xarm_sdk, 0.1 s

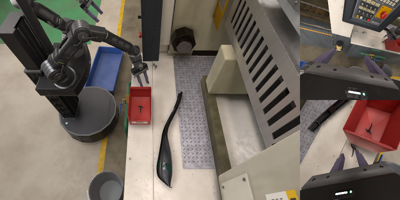R 597 -124 856, 27 -35 -90, -80 -60 0, 42. L 250 343 1076, 63 -13 -76, -7 -99 11, 110. Camera 627 -937 1937, 1 53 -85, 100 0 1
right.set_servo_cartesian([596.8, -123.9, 855.6, -179.7, -26.4, -53.2])
right.set_gripper_position(325)
left.set_servo_cartesian([250.0, 342.7, 1076.2, 171.8, -39.4, 1.0])
left.set_gripper_position(850)

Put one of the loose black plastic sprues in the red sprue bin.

right.set_servo_cartesian([593.5, -129.5, 846.3, -179.7, -26.2, -60.3])
left.set_servo_cartesian([249.9, 342.7, 1076.3, 171.9, -39.5, 1.0])
